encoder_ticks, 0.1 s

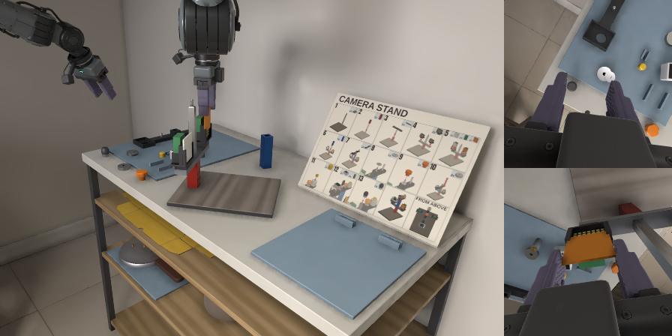R joints -9 6 -32 100 -1 -89 106, 315 -68 221, 1 0 -100, -95 -30 -1, 60. L joints -41 16 0 114 -5 -40 19, 289 300 218, 53 0 -85, 0 -100 0, 48. Torso joints 761. Base. Camera -615 -669 511, 83 40 -39, 45 -89 4
1942,2117,1680,3189,2039,1036,3255,60,1579,2233,2045,3343,1986,1594,2268,48,761,0,0,2048

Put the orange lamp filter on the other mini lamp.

1943,2116,1679,3177,2041,1047,3254,50,1579,2233,2045,3343,1986,1594,2268,48,761,0,0,2048
